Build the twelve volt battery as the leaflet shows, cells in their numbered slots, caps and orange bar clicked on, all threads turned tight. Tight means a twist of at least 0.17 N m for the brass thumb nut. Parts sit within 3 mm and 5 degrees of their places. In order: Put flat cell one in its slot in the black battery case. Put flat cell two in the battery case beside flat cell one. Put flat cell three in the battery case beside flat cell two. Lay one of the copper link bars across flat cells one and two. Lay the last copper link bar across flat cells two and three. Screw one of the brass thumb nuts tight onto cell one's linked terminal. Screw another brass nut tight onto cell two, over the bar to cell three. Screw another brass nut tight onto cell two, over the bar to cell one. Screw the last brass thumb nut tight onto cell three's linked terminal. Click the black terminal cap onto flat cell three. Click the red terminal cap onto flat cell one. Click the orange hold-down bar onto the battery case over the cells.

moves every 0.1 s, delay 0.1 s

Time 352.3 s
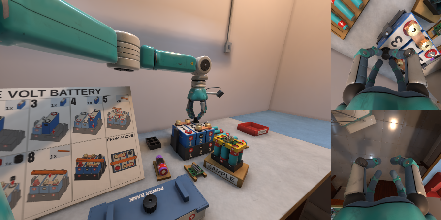C514 R617497213500600500597500478031t500478623i522500623m500522623r477500623e622466144 L536535364500600500534500406025t500519622i520500622m500480622r480500622e470478333 E540514

L469475500500496500500t500503501i503500501m500497501r497500501
L453486500500494500500
L441496500500492500500
L436499499500491500500t500501500
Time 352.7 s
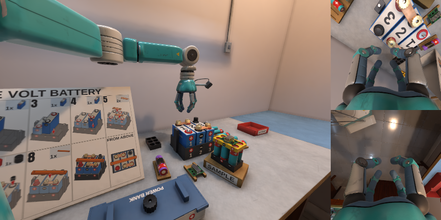C514 R617497213500600500597500478031t500478623i522500623m500522623r477500623e622466144 L521527364500600500540500408032t500523623i523500623m500477623r477500623e456473337 E540514

L435502498499488500500
L435504498499482500500
L435506497499476500500
L435507496500473500500
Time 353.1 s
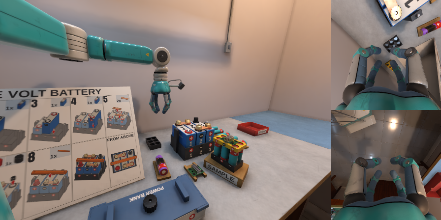C514 R617497213500600500597500477031t500478623i522500623m500522623r477500623e622466144 L493529364500600500560500420033t500523623i523500623m500477623r477500623e428470337 E540514

L436508494500474500500
L436509492499476500500
L436509488499481500500
L437508485500489501500
